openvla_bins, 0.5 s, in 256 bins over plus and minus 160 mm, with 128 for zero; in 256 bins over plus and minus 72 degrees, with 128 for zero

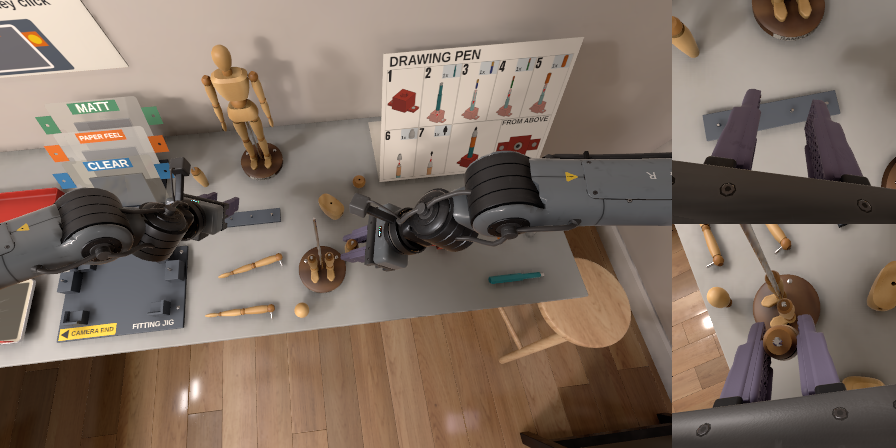R 28 45 594, -56 24 80, 12 -93 36, 24. L -235 -45 677, 15 -27 95, 97 22 -9, 38. Base. Camera 1530, 0 -36 -93

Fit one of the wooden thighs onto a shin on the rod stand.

128 128 128 128 128 128 0 75 83 142 128 110 82 103 128 128 128
